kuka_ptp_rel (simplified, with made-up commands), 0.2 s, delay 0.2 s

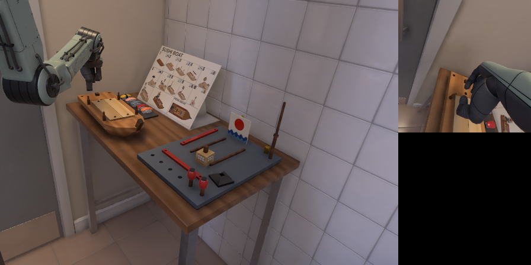R joints -65 7 98 14 -67 -22, 253 527 965, 2 6 -100, 7 100 6, 10, tips 22 35 128, 23 77 131, 8 52 89, -13 48 79. Torso joints 820. Base. Camera 230 -644 1372, 38 80 -46, 92 -37 10

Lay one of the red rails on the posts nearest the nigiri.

PTP_REL {A1 4.47, A2 -4.15, A3 5.04, A4 -0.66, A5 -0.85, A6 1.06}
GRIP(9.8)
